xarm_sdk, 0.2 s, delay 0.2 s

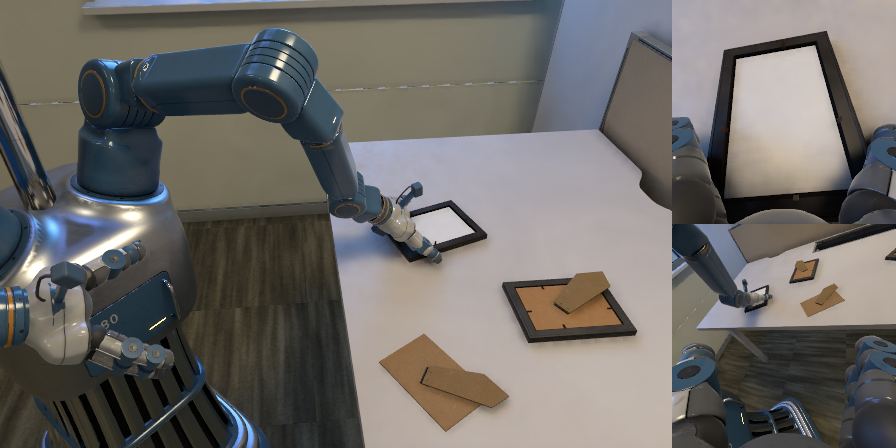R 404 -68 269, 29 87 -41, 79 -45 -41, 115, tips 0 -72 116, 15 70 117, -15 70 117. L 425 531 22, 33 69 -64, 86 -50 -9, 115, tips 0 84 107, 15 -83 110, -15 -86 108. Camera 844 -246 712, -50 61 -61, 77 63 -1
right.set_servo_cartesian([404.3, -67.8, 269.0, -135.0, -54.8, 21.0])
right.set_gripper_position(850)
right.move_thumb(0.0, -71.6, 115.8)
right.move_index(15.2, 70.4, 117.4)
right.move_middle(-15.2, 70.4, 117.4)
left.set_servo_cartesian([425.0, 530.8, 21.8, -171.9, -49.6, 53.7])
left.set_gripper_position(850)
left.move_thumb(0.0, 84.1, 107.2)
left.move_index(15.2, -83.4, 109.7)
left.move_middle(-15.3, -85.7, 107.9)

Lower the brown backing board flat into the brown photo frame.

right.set_servo_cartesian([404.1, -67.8, 269.2, -134.9, -54.8, 21.0])
left.set_servo_cartesian([429.9, 524.7, 54.9, -171.4, -48.1, 52.7])
left.move_thumb(0.0, 91.5, 99.9)
left.move_index(15.2, -88.6, 105.4)
left.move_middle(-15.2, -89.1, 104.8)
